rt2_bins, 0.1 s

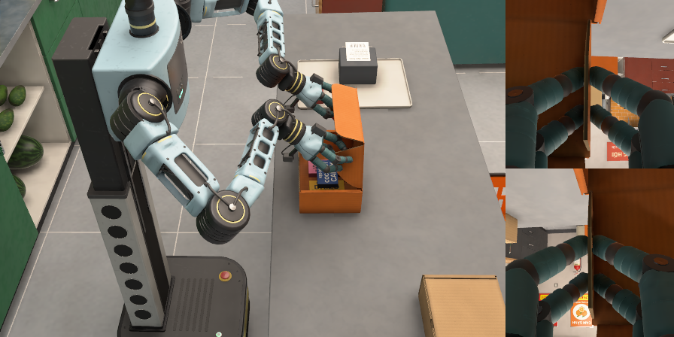R 520 -110 1034, 81 -7 -59, 9 100 1, 0, tips 19 -6 129, 19 7 130, -19 8 129, -19 -5 131. L 521 109 1034, 81 6 -59, -8 100 -1, 0, tips 19 4 130, 19 -8 129, -19 -8 129, -19 5 130. Base. Camera 419 -1233 2070, -8 72 -68, 100 6 -5

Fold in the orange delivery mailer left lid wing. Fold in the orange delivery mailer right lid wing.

0 122 127 123 127 109 130 255 128 128 128 128 128 128 128 128 128 128 128 128 122 128 123 129 109 126 255 128 128 128 128 129 127 128 128 129 128 128 128 128 128 128
